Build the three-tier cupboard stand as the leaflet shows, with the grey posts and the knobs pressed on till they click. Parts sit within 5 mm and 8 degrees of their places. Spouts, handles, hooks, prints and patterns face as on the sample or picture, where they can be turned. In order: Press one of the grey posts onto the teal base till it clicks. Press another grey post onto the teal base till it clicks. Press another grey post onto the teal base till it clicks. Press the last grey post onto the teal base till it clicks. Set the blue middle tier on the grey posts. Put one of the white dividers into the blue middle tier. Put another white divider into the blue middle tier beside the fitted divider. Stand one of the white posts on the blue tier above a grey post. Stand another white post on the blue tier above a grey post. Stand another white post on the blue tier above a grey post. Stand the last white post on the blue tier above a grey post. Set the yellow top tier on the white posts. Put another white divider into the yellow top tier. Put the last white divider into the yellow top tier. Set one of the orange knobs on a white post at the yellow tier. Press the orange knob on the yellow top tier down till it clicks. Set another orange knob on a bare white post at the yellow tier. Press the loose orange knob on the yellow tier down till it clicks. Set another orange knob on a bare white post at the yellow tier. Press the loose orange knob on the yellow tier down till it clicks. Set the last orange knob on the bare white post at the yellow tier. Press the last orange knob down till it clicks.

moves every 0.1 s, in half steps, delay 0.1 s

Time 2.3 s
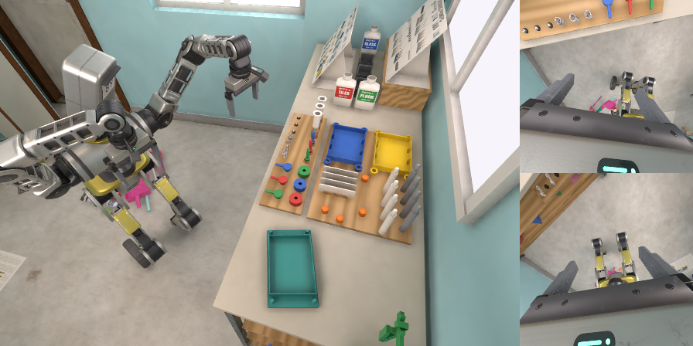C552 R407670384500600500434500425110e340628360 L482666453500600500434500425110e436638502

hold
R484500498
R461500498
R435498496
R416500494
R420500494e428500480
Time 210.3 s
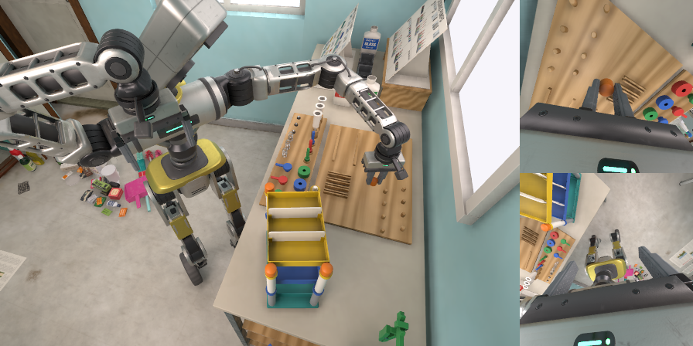C552 R448612348500600500415500447110e378571338 L588697388500600500400500499025e554633451

L463420436500508500500
L458420438500508500500
L451420445500506500500e502468463
L446420449500506500500
L444418454500506500500
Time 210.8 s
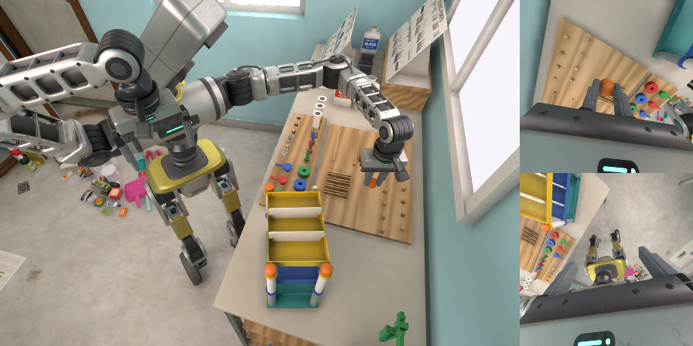C552 R448612348500600500415500448110e378571338 L578678373500600500400500504025e555628443

L440420459501508502500
L435422465501508502500
L432422468500506500500
L431424473500506500500
L428432480501506502500
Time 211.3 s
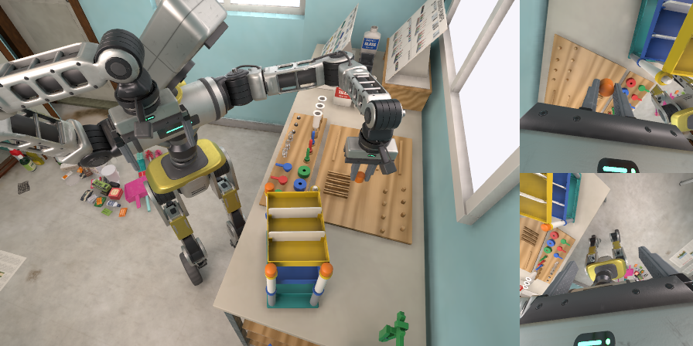C552 R448612348500600500415500447110e378571338 L559654363500600500401500511025e554619432

L421454485501506502500e492472477
L415478487500508500500e493478486
L415510491500506500500e497490491
L423534497500506500500
L447546499
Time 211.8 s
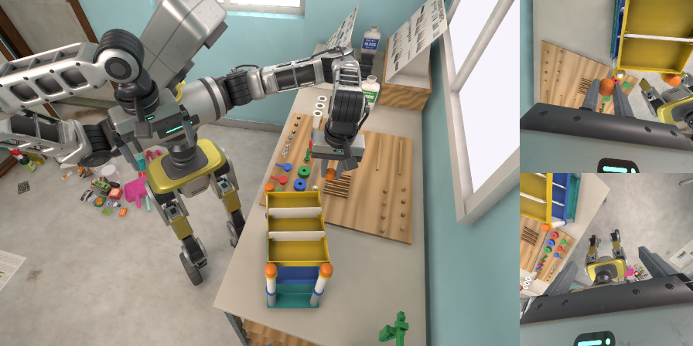C552 R448612348500600500415500447110e378571338 L539650360501600500401501516025e552614429

L472544499499502503500
L489528499
hold
hold
hold
L500510500
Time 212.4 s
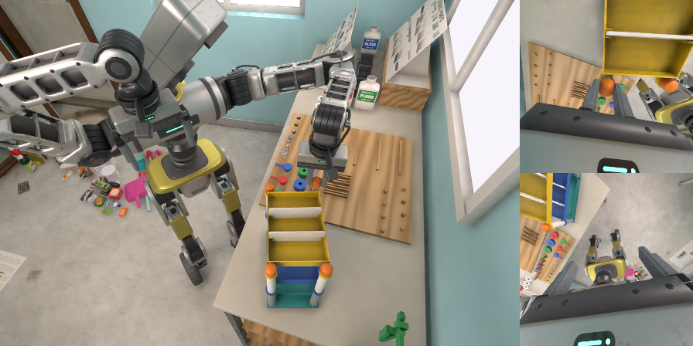C552 R448612348500600500415500448110e378571338 L533657360500600499402500518025e553617428

L500520500502500499500
L500526500
L500524500
L500516500
hold
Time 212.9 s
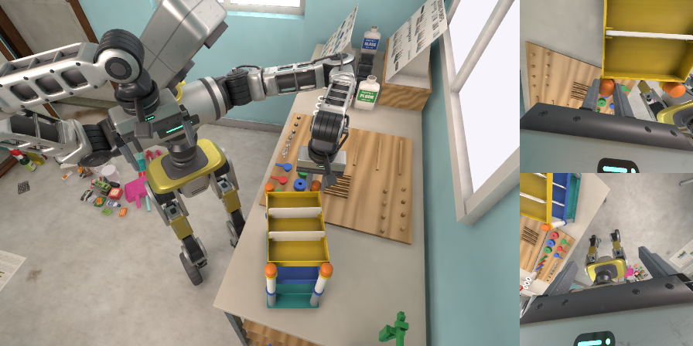C552 R448612348500600500415500448110e378571338 L533662360500600500402500518025e554619428

hold
hold
L500500500500500500512
hold
L500502500
hold
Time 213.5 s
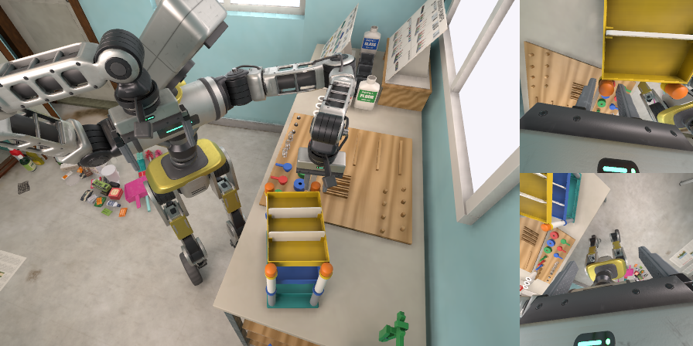C552 R448612348500600500415500447110e378571338 L533663360500600500402500518037e554619428

L500490500
L500472500
L500462500
L500466500
L500478500
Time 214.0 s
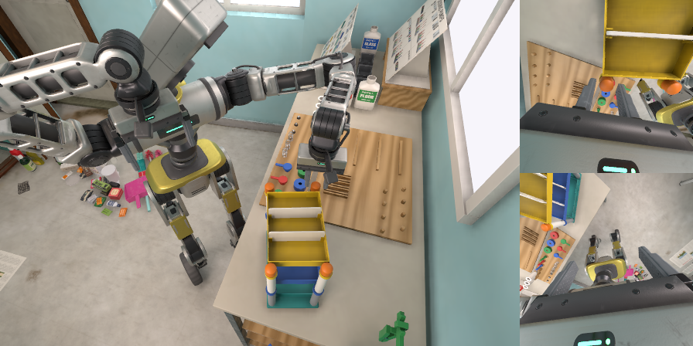C552 R448612348500600500415500448110e378571338 L533658360500600500402500518037e553617428

L500490500
hold
hold
L500500500500500500463
hold
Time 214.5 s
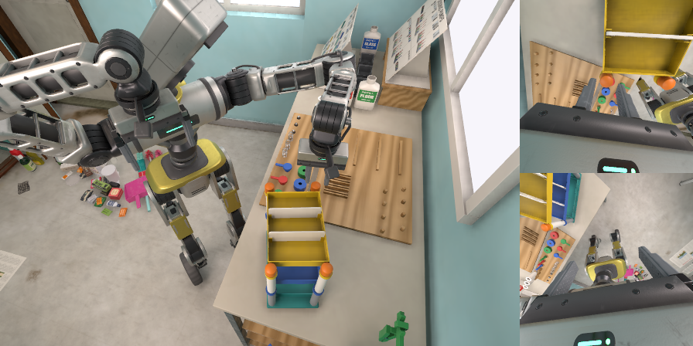C552 R448612348500600500415500447110e378571338 L533655360500600500402500518036e553616428

hold
hold
L500506500
L500516500
L502524499
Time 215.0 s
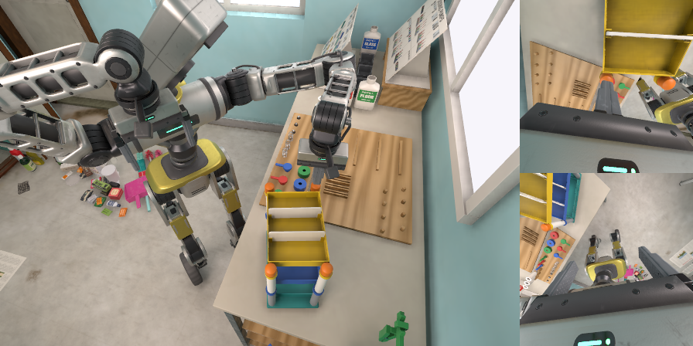C552 R448612348500600500415500447110e378571338 L533656360500600500402500518000e553617428

L502526499
L501524497
L501534497
L503540497
L505546496
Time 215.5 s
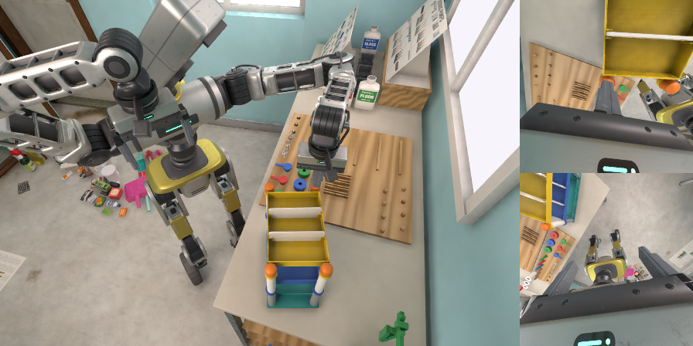C552 R448612348500600500415500447110e378571338 L533658360500600499402501518000e553618428

L505548496
Le501506504
L504540501
L503526501
L501510504503500501500
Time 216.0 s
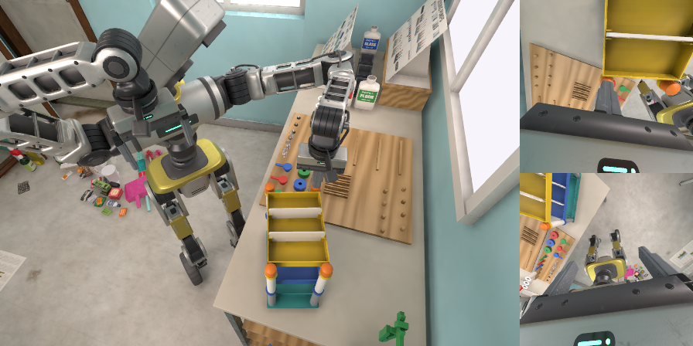C552 R447612348500600500415500448110e378572338 L534658360500600499402501518000e553617428

L499492503
L499484503
hold
hold
hold
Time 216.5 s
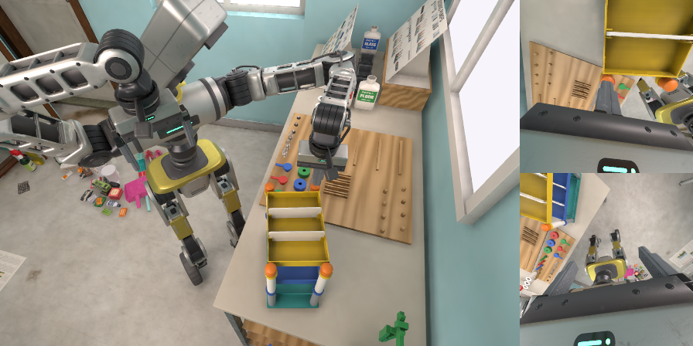C552 R448612348500600500415500447110e378572338 L533656360500600500402500518000e553616428

L500500500
L500484500
L497460499
L485446493500500500540
L466450482500500500540
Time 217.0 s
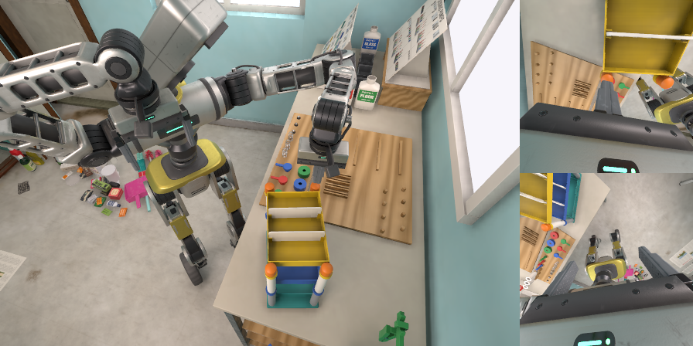C552 R448612348500600500415500447110e378571338 L533653360500600500402500518000e552615427

L443466471500500500540
L421484460500500500540
L408496453500500500540e473474433
L405498452500500500535e465472430
L405498452e461474429
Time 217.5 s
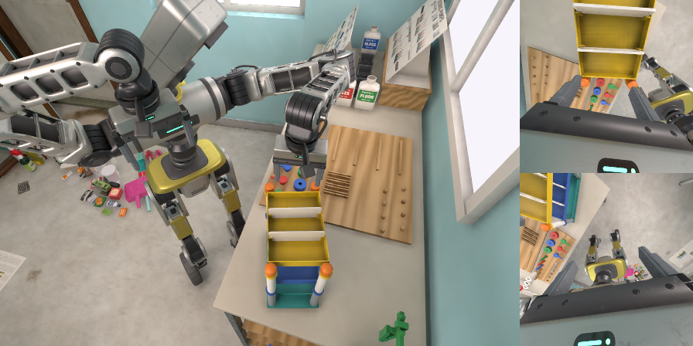C552 R448612348500600500415500447110e378571338 L517645352500600500402500518086e547608414

L405500452e456480426
L405500452e450482428
L405500452e444484430
L405498452e439486432
L403498453e434488436
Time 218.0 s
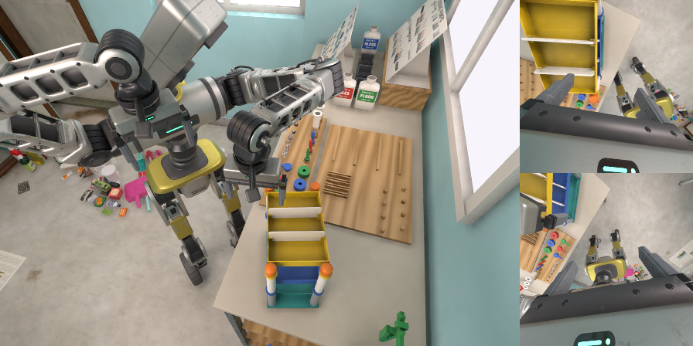C552 R448612348500600500415500448110e378571338 L489644338500600500402500518110e531602391

L405498452e426490439
L408498453e423492442
L419498460e429496453
L436500469e444498466
L462500481
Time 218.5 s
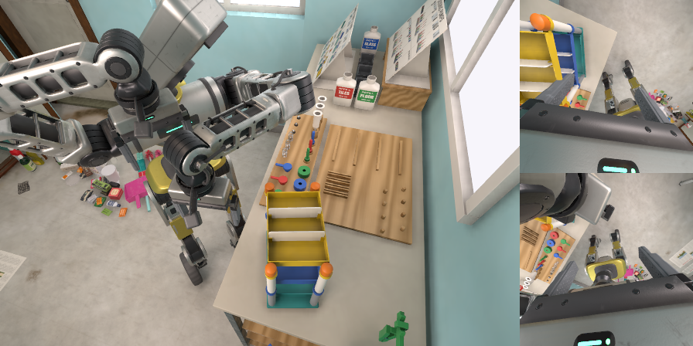C552 R448612348500600500415500448110e378571338 L465644326500600501402500518110e512600377

L485500493
hold
hold
hold
hold
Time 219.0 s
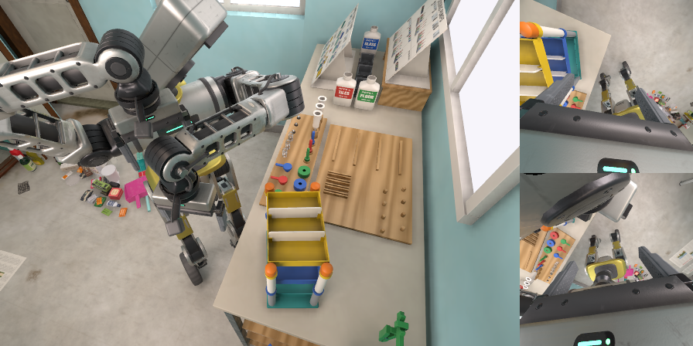C552 R448612348500600500415500447110e378571338 L462644324500600500402500518110e510600376

hold
hold
hold
hold
hold
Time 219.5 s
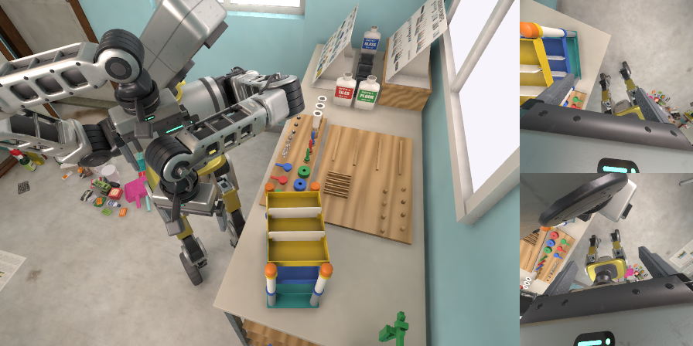C552 R448612348500600500415500448110e378571338 L462644324500600500402500518110e511600377

hold
hold
hold
hold
hold
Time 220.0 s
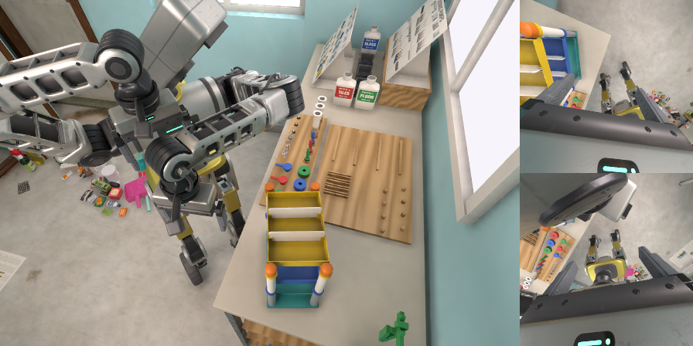C552 R448612348500600500415500448110e378571338 L462644324500600500402500518110e511600377

done
